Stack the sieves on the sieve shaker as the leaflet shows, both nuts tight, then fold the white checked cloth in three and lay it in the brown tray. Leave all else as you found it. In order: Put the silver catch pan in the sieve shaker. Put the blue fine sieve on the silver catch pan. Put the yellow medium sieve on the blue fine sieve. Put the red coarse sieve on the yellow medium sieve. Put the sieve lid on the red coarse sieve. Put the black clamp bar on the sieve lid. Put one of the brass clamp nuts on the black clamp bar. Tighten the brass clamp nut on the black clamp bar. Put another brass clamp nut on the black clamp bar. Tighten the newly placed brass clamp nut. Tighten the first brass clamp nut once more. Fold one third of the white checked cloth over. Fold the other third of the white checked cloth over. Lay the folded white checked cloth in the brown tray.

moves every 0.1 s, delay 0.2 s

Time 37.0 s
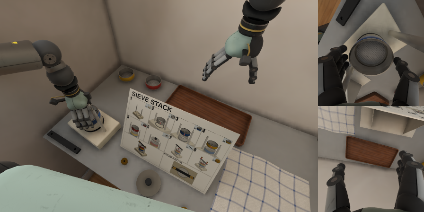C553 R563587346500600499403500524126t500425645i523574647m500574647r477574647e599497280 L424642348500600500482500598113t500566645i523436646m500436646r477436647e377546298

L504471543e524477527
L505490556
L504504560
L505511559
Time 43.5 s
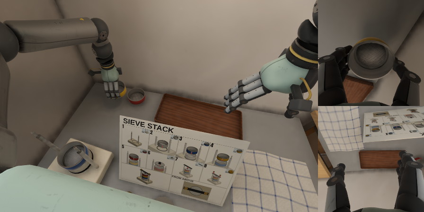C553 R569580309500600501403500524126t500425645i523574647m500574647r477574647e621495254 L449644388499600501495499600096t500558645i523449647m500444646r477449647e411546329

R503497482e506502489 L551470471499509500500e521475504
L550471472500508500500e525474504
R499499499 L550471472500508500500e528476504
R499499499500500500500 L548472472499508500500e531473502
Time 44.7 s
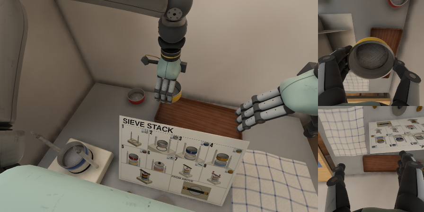C553 R572578295500600500403500524126t500425645i523574647m500574647r477574647e626496243 L516606350499600500534500594096t500558645i523449647m500444646r477449647e446514328

L536477478500506500500
L526483484500505500500
L513490492
L502497498
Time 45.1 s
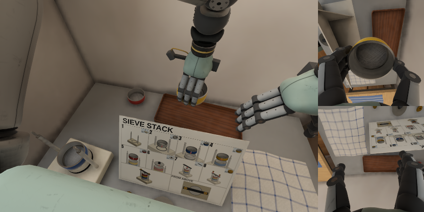C552 R572578295500600500403500524126t500425645i523574647m500574647r477574647e626496243 L535595340499600501544500590096t500558645i523449647m500444646r477449647e462504322

hold
hold
hold
hold
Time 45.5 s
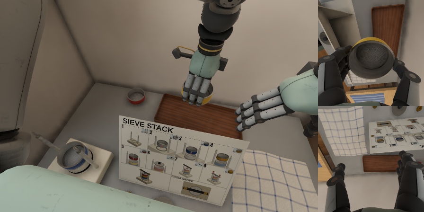C553 R572578295500600500403500524126t500425645i523574647m500574647r477574647e626496243 L537594338499600501545500589096t500558645i523449647m500444646r477449647e466504320

R499499498
R498498497 L498499499
hold
R498499499
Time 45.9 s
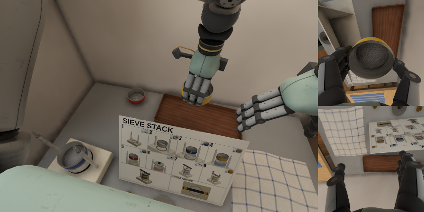C553 R572578295500600500403500524126t500425645i523574647m500574647r477574647e626496243 L537594338499600501545500589096t500558645i523449647m500444646r477449647e466504320

L498499499
hold
B500500502
B499501509
B498502520
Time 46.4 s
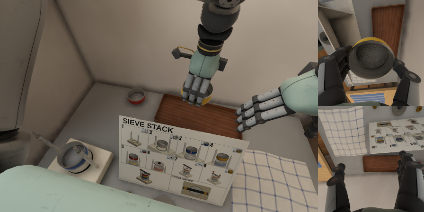C553 R572578294500600500403500524126t500425645i523574647m500574647r477574647e626496243 L537594338499600501545500589096t500558645i523449647m500444646r477449647e465504321

B497502530
B495502540
B494503547
B493504555
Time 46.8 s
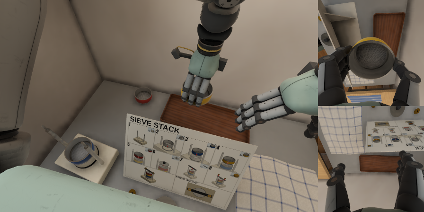C553 R571578294500600500403500524126t500425645i523574647m500574647r477574647e626496243 L537594338499600501545500589096t500558645i523449647m500444646r477449647e465504321

B493505563
B492505570
B492505573
B491505578
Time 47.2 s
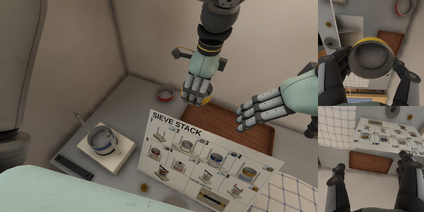C553 R571578294500600500403500524126t500425645i523574647m500574647r477574647e627496240 L537594338499600501545500589096t500558645i523449647m500444646r477449647e468504322

B491505578
B490505579
B490505579
B491505576
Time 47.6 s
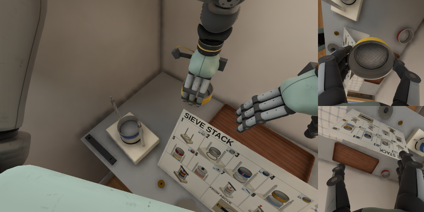C553 R571578294500600500403500524126t500425645i523574647m500574647r477574647e626496242 L537594338499600501545500589096t500558645i523449647m500444646r477449647e465504320

B492505574
B492504569
B493504564
B494504557
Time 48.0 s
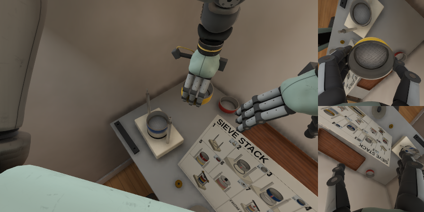C553 R572578294500600500403500524126t500425645i523574647m500574647r477574647e627496240 L537594338500600501545500589096t500558645i523449647m500444646r477449647e469504322

B494504548
B495503540
B496502531
L500499499 B498501521
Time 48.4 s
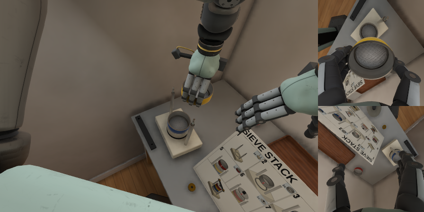C553 R572578294500600500403500524126t500425645i523574647m500574647r477574647e627496241 L537594338500600501545500589096t500558645i523449647m500444646r477449647e467504321

B499501510
hold
hold
hold
